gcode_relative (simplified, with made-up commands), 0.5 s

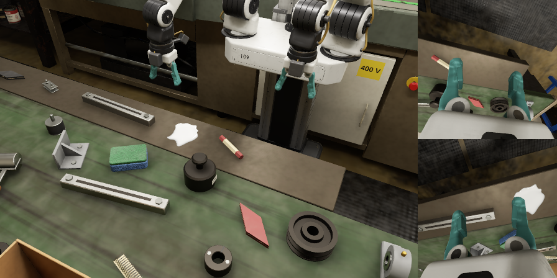R 427 -260 119, 0 0 -100, 0 100 0, 72. L 384 120 164, 0 0 -100, 0 100 0, 72. Camera 1138 263 630, -67 -35 -65, -46 89 0

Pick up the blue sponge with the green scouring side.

T1 G91 G1 X-0.6 Y-0.5 Z-2.0
T2 G91 G1 X0.2 Y-0.2 Z-2.1
